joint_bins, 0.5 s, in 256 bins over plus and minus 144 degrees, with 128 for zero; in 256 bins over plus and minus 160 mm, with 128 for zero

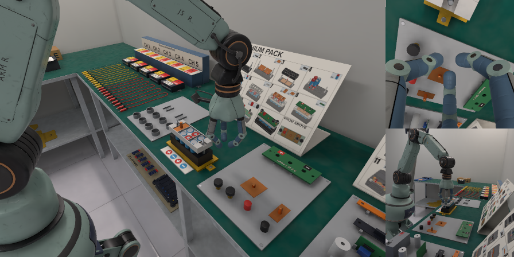R joints 20 15 103 5 53 -14, 426 -153 108, 0 1 -100, 99 -15 0, 19, tips 0 -18 147, 15 9 147, -15 9 147. Torso joints 179. Base. Camera 73 -491 490, 48 67 -57, 79 -62 -5

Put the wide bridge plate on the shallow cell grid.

136 137 121 130 127 117 35 128 128 128 128 128 128 128 128 128 128 128 128 128
